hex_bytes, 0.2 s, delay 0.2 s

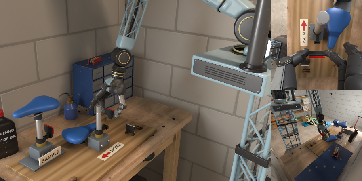R -106 632 1256, -18 97 -17, -83 -5 56, 46, tips 0 -36 175, 30 95 176, 0 33 178, -30 95 176. Camera 801, 1 38 93, 100 -3 0

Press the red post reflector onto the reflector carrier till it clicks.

87580C8228047FF7F2CB9800800800800800800800800800800800800
